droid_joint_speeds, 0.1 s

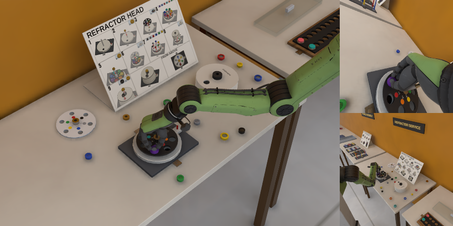R joints 30 10 71 -65 14, 650 -263 65, 0 0 -100, 96 -28 0, 11, tips 15 32 124, 24 57 126, 7 59 126, -10 40 66. Torso joints 827. Base. Camera 825 822 1286, -15 -70 -70, -98 20 1

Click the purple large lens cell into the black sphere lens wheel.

[0.00, 0.00, 0.00, 0.00, 0.00, 0.99, 0.000, 0.019, 0.000, 0.000, -0.021, 0.001, 0.000, -0.018, 0.000, 0.000, 0.000, 0.000, 0.000, 0.000, 0.000, 0.00]
